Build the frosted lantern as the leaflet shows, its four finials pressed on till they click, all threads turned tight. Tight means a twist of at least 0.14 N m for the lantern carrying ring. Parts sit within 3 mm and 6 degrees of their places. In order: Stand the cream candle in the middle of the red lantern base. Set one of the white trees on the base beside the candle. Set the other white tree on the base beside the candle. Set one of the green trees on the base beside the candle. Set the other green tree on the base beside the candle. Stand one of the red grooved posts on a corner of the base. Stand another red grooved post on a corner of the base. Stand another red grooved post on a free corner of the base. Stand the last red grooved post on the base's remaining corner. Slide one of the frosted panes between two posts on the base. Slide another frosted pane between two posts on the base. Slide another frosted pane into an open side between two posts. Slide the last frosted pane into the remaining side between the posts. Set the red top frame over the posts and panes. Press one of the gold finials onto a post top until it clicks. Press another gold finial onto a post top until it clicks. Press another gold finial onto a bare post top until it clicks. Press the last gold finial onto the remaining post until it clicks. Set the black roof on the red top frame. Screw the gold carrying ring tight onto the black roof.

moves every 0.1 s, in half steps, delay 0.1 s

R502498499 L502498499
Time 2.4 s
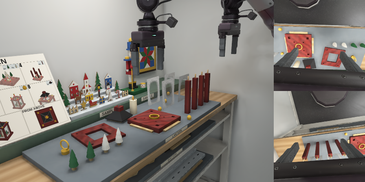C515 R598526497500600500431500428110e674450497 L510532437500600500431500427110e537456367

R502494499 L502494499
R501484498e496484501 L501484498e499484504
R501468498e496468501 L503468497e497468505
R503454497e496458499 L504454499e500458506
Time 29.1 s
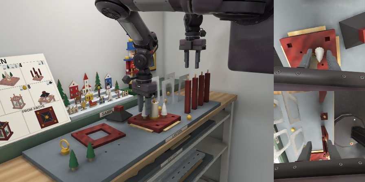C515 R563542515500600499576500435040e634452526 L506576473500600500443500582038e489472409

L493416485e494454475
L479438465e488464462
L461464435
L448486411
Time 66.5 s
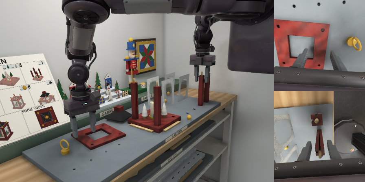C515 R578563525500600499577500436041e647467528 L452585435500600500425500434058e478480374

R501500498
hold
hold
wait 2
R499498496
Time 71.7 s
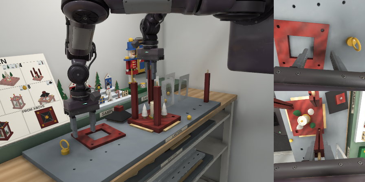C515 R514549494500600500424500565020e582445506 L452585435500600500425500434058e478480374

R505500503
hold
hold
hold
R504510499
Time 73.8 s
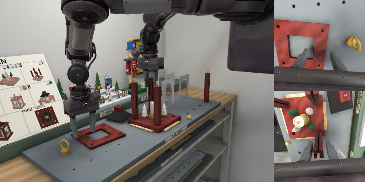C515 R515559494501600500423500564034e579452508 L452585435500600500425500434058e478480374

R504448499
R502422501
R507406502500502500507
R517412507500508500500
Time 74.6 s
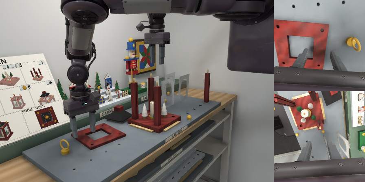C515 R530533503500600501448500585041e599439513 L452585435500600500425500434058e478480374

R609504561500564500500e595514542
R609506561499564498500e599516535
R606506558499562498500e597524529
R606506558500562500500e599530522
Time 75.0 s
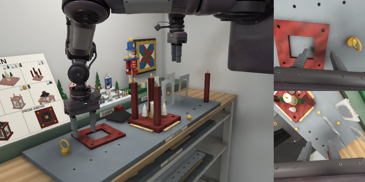C515 R551534515500600500488500599041e622443522 L452585435500600500425500434058e478480374

R606506559500562500500
R606506559499564498500
R604506558501562498500
R601512557502560499500e588552494
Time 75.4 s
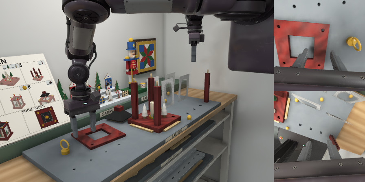C515 R573536528500600499536501593041e646453524 L452585435500600500425500434058e478480374

R596522552502556499500e577544487
R571546539501542498500e548536492
R541568523501524498500e520536502
R517586509501510498500e499536511
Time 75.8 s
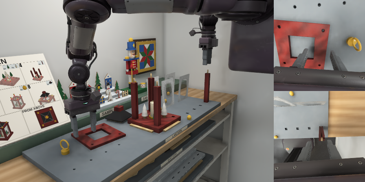C515 R589546537500600499563501577041e659464522 L453585435499600500425500434058e478480375

R505590503e490534514
R502572499e491528511
R501550498e488516508
R501524498501500502500e491508505
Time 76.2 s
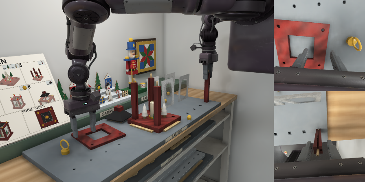C515 R589562538501600500564500577041e658471524 L452585436500600500425500434058e478481374

hold
R499498498
hold
hold
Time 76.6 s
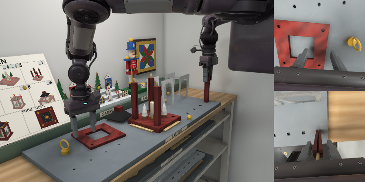C515 R589564538500600500564500577041e658471524 L452585435500600500425500434058e478480375

hold
R501496496500500500460
hold
R499498498
hold
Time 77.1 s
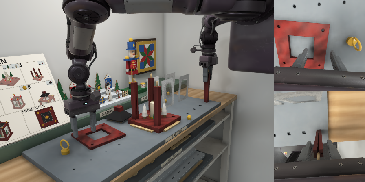C515 R589563538500600499564500577041e658471524 L452585435500600500425500434058e478480375

hold
hold
hold
hold
R501494498
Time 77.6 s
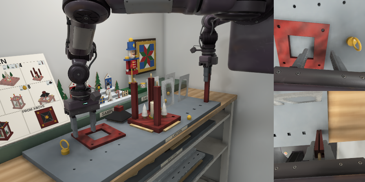C515 R589563538500600499564500577020e658471524 L452585435500600500425500434058e478480375

R501474498e500504500
R501450496e506506498
R495432489500494500500e496486499
R483424478500486500500e484458501
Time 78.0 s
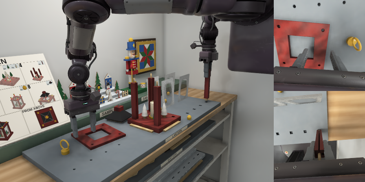C515 R588554537500600499563501578020e659471524 L453585436500600500425500434058e478480374

R463436453500468500500e462444505
R442454428500448500500
R428470415500438500500
R424478408500436500500
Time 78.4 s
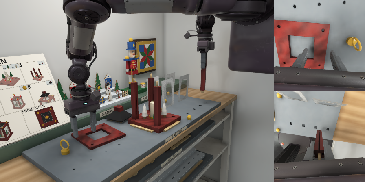C515 R577543523500600500533500595020e648459525 L452585435500600500425500434058e478480375

R424482408500434500500e403442503
R424482408498434501500e398446494
R424482408498434501500e396454488
R424482408498434501500e394460480
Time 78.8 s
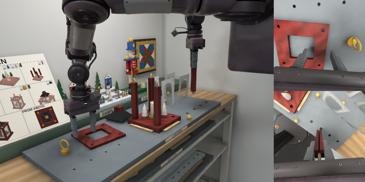C515 R560539504501600501483500599020e627448524 L452585435500600500425500434058e478481374

R424482408498434501500e393464472
R424484408499434502500
R429492413499438502500
R437504425498446501500
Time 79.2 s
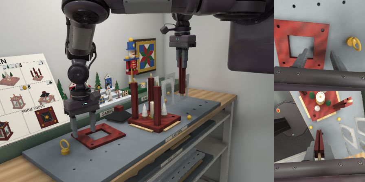C515 R543537484501600501438500578020e605441517 L452585435500600500425500434058e478480374

R457530448500462500500
R477552472501478502500
R495556491
R502546499
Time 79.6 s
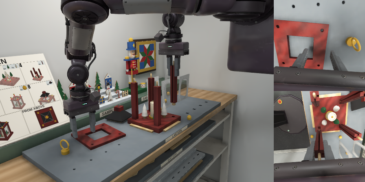C515 R536546476501600501424500565020e592444513 L452585435500600500425500434058e478480374

R504526501
R504506499500500500500
hold
R502498499
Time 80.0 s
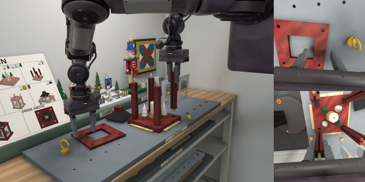C515 R537549476501600501424500565020e591446514 L452585435500600500425500434058e478480374

R502500501
R502510501
R502520499
R502522499
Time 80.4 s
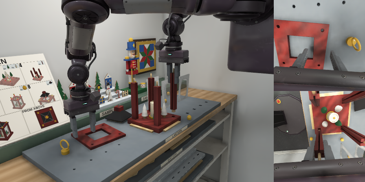C515 R536552476501600501424500565020e590448514 L452585435500600500425500434058e478480374

R500520500
R502518499
R504518499
R502516499
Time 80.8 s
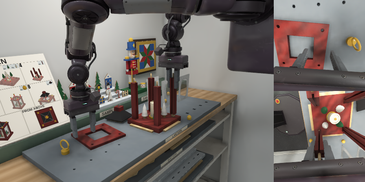C515 R536556476501600501424500565020e588450514 L452585435500600500425500434058e478480374

R502516499
hold
hold
R504500501498500501514
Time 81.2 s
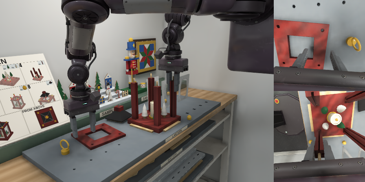C515 R536558476501600501424500565020e587451514 L452585435500600500425500434058e478480374

hold
hold
R502500499
R502496499
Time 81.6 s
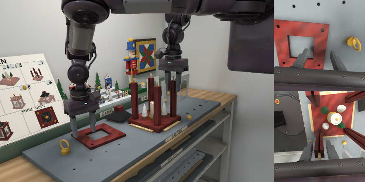C515 R536559476501600500424500565034e587452514 L452585435500600500425500434058e478480374

R502476499
R502450501
R504424499
R504410501500500500506
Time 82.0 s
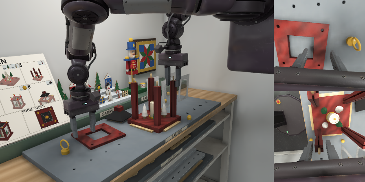C515 R536549476501600500424500565034e591447514 L452585435500600500425500434058e478480374

R504418511
R504436528
R503470558
R506500586
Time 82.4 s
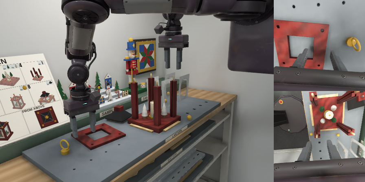C515 R536535482500600500424500565040e599441515 L452585435500600500425500434058e478480374

R509522604
R509532610
R507536613e518520518
R508538608e514522517
